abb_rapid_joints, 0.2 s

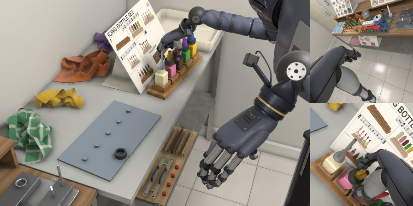R joints -44 23 61 106 49 -59 -2, 178 -642 137, -1 0 -100, 76 -64 -1, 47, tips 15 15 124, 24 78 126, 7 78 126, -10 40 66, -22 39 59. L joints 79 53 -58 124 63 -97 61, 498 202 437, 0 0 -100, -100 0 0, 96, tips 15 12 123, 21 -106 124, 4 -106 125, -13 -107 122, -28 -104 102. Torso joints 887. Camera 856 610 997, -34 -71 -62, -90 44 0
T_ROB_R: MoveAbsJ [-43.8,22.5,60.9,106.5,48.7,-59.1,-2.1], vmax, fine, tool0;
T_ROB_R: g_MoveTo 47.4;
T_ROB_R: Set_thumb [14.5,15.3,124.2];
T_ROB_R: Set_index [23.9,77.5,125.5];
T_ROB_R: Set_middle [6.5,78.0,125.8];
T_ROB_R: Set_ring [-9.8,40.3,65.7];
T_ROB_R: Set_little [-21.6,39.3,59.4];
T_ROB_L: MoveAbsJ [79.1,52.9,-57.9,123.8,62.9,-97.4,61.1], vmax, fine, tool0;
T_ROB_L: g_MoveTo 96.0;
T_ROB_L: Set_thumb [15.1,12.0,123.1];
T_ROB_L: Set_index [21.1,-105.7,124.2];
T_ROB_L: Set_middle [4.0,-106.2,125.3];
T_ROB_L: Set_ring [-12.5,-106.9,121.5];
T_ROB_L: Set_little [-28.1,-104.4,102.2];
Set_torso [887.4];

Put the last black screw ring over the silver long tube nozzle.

T_ROB_R: MoveAbsJ [-49.3,28.8,61.4,98.0,73.5,-57.4,-33.1], vmax, fine, tool0;
T_ROB_R: g_MoveTo 47.6;
T_ROB_R: Set_thumb [13.9,16.0,124.3];
T_ROB_R: Set_index [23.9,77.6,125.5];
T_ROB_R: Set_ring [-9.8,40.4,65.2];
T_ROB_R: Set_little [-20.8,39.5,58.9];
T_ROB_L: MoveAbsJ [79.0,52.9,-58.0,123.7,62.8,-97.2,61.0], vmax, fine, tool0;
